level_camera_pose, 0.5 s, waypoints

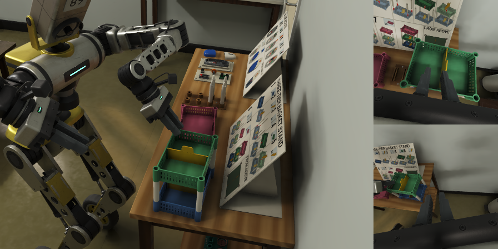R -194 513 599, 76 64 8, 10 0 -99, 15. L 3 688 888, 63 76 -16, -25 0 -97, 22. Base. Camera 920, 3 60 80, 100 -4 0
R452628400576564508510500401015 L501672472563576484475500403022 B500500500

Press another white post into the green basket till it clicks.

L511671506564576486479500402031
